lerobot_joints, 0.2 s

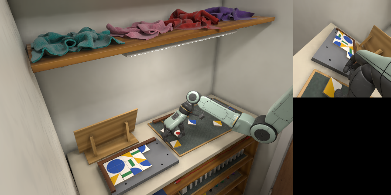R joints -23 14 92 32 -84 -56, 517 319 53, 1 3 -100, 14 99 3, 34, tips 21 20 134, 21 93 136, 8 52 90, -14 48 80. Torso joints 712. Camera -152 783 769, 79 -38 -48, -46 -89 -6
{"j1.pos": -23.3, "j2.pos": 14.4, "j3.pos": 91.5, "j4.pos": 32.2, "j5.pos": -84.3, "j6.pos": -56.1, "grip.pos": 30, "thumb_x.pos": 20.8, "thumb_y.pos": 19.6, "thumb_z.pos": 134.2, "index_x.pos": 20.9, "index_y.pos": 92.9, "index_z.pos": 135.9, "middle_x.pos": 7.8, "middle_y.pos": 52.5, "middle_z.pos": 89.6, "ring_x.pos": -13.5, "ring_y.pos": 48.3, "ring_z.pos": 79.6, "t1.pos": 711.7}

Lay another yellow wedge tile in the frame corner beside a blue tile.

{"j1.pos": -22.7, "j2.pos": 13.7, "j3.pos": 90.8, "j4.pos": 31.2, "j5.pos": -84.3, "j6.pos": -56.5, "grip.pos": 29, "thumb_x.pos": 20.2, "thumb_y.pos": 19.5, "thumb_z.pos": 134.4, "index_x.pos": 20.4, "index_y.pos": 93.2, "index_z.pos": 135.9, "middle_x.pos": 7.8, "middle_y.pos": 52.7, "middle_z.pos": 89.1, "ring_x.pos": -13.5, "ring_y.pos": 48.3, "ring_z.pos": 79.7, "t1.pos": 711.7}
